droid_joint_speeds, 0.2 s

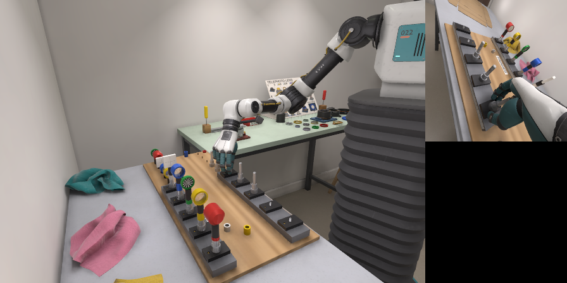R joints 8 37 89 51 -63 -24, 474 -418 61, 0 -1 -100, 94 35 0, 26, tips 15 26 124, 24 67 126, 7 67 125, -10 40 65, -22 40 59. Torso joints 442. Base. Camera 1096 114 459, -67 -66 -34, -69 72 -4

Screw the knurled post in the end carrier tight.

[0.58, 0.00, -0.73, 0.83, -0.75, -1.88, 0.73, 0.000, 0.000, 0.000, 0.000, 0.000, 0.000, 0.000, 0.000, 0.000, 0.000, 0.000, 0.000, 0.000, 0.000, 0.000, 0.000, 0.000, 0.000, 0.00]
